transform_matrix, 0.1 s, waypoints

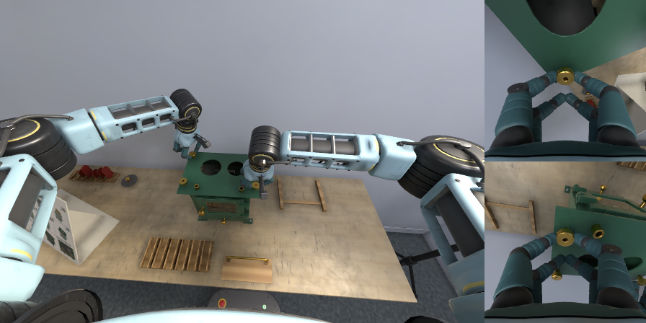R 456 -18 302, 25 4 -97, -17 99 0, 19, tips 19 -17 131, 19 18 131, -19 7 128, -19 -7 128. L 572 236 302, 12 22 -97, -87 49 0, 18, tips 19 17 131, 19 -17 131, -19 -6 127, -19 7 127. Base. Camera 132 6 783, 64 4 -77, 6 -100 0
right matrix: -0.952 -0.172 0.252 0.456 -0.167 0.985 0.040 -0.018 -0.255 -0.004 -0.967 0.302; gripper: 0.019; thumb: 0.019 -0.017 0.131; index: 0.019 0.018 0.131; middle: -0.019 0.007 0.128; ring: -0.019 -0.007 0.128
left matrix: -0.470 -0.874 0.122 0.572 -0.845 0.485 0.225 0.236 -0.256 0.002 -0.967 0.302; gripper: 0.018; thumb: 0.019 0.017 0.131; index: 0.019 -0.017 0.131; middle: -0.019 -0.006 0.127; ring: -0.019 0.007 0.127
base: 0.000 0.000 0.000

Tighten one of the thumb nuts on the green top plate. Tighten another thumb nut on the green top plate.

right matrix: -0.947 -0.190 0.257 0.456 -0.183 0.982 0.052 -0.018 -0.262 0.002 -0.965 0.302; gripper: 0.004; thumb: 0.019 -0.016 0.131; index: 0.019 0.019 0.131; middle: -0.019 0.007 0.127; ring: -0.019 -0.007 0.127
left matrix: -0.467 -0.876 0.121 0.572 -0.847 0.482 0.224 0.236 -0.255 0.002 -0.967 0.302; gripper: 0.005; thumb: 0.019 0.018 0.131; index: 0.019 -0.016 0.131; middle: -0.019 -0.007 0.127; ring: -0.019 0.008 0.127
base: 0.000 -0.001 -0.001
